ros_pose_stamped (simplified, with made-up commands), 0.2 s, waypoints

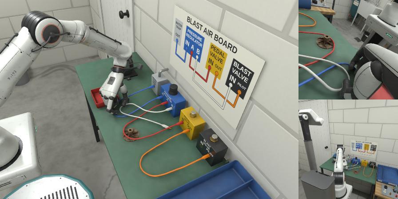R 572 135 4, 11 -18 -98, -86 -50 0, 20, tips 24 38 155, 24 96 157, 9 62 101, -14 57 93, -31 56 81. Base. Camera 353 -635 796, 33 66 -67, 90 -44 1
pose: {position: {x: 0.5720, y: 0.1348, z: 0.0044}, orientation: {x: 0.862, y: -0.495, z: 0.093, w: 0.052}}
gripper: {position: 0.0202}
thumb: {thumb_x: 0.0237, thumb_y: 0.0377, thumb_z: 0.1548}
index: {index_x: 0.0239, index_y: 0.0963, index_z: 0.1566}
middle: {middle_x: 0.0088, middle_y: 0.0621, middle_z: 0.1006}
ring: {ring_x: -0.0140, ring_y: 0.0570, ring_z: 0.0934}
little: {little_x: -0.0309, little_y: 0.0562, little_z: 0.0815}
base: {forward: 0.0000, left: 0.0000, turn_left: 0.000}

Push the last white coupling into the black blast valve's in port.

pose: {position: {x: 0.5720, y: 0.1347, z: 0.0044}, orientation: {x: 0.862, y: -0.495, z: 0.093, w: 0.052}}
gripper: {position: 0.0196}
thumb: {thumb_x: 0.0242, thumb_y: 0.0370, thumb_z: 0.1551}
index: {index_x: 0.0240, index_y: 0.0963, index_z: 0.1567}
middle: {middle_x: 0.0087, middle_y: 0.0618, middle_z: 0.1056}
ring: {ring_x: -0.0142, ring_y: 0.0574, ring_z: 0.0931}
little: {little_x: -0.0300, little_y: 0.0562, little_z: 0.0840}
base: {forward: 0.0001, left: 0.0000, turn_left: 0.000}
